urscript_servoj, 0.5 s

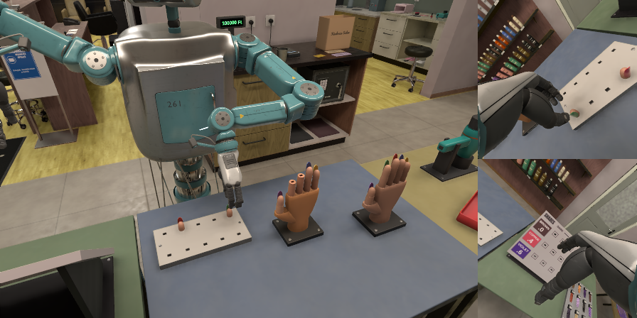R joints 43 127 -22 123 113 -53 19, 375 -426 1157, 0 0 -100, 100 0 0, 96, tips 15 -12 123, 21 106 124, 4 106 125. L joints 79 22 -91 114 34 -91 92, 461 32 884, -1 1 -100, -100 1 1, 29, tips 15 -25 124, 21 -68 125, 4 -68 125. Torso joints 289. Base. Camera 1043 -162 1431, -78 30 -56, 36 93 -1
servoj([0.7447, 2.2088, -0.3779, 2.1502, 1.9770, -0.9201, 0.3269]) # right
rq_move(0) # right
set_thumb([0.015, -0.012, 0.123]) # right
set_index([0.021, 0.106, 0.124]) # right
set_middle([0.004, 0.106, 0.125]) # right
servoj([1.3761, 0.3815, -1.5965, 1.9960, 0.5874, -1.5939, 1.6061]) # left
rq_move(179) # left
set_thumb([0.015, -0.025, 0.124]) # left
set_index([0.021, -0.068, 0.125]) # left
set_middle([0.004, -0.068, 0.125]) # left
set_torso([0.289])
set_base([0.000, 0.000, 0.0000])

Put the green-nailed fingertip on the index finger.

servoj([0.7439, 2.2077, -0.3807, 2.1514, 1.9746, -0.9174, 0.3278]) # right
servoj([1.2892, 0.3627, -1.6614, 1.9192, 0.4763, -1.5151, 1.6313]) # left
rq_move(181) # left
set_torso([0.290])
set_base([0.000, 0.000, 0.0001])
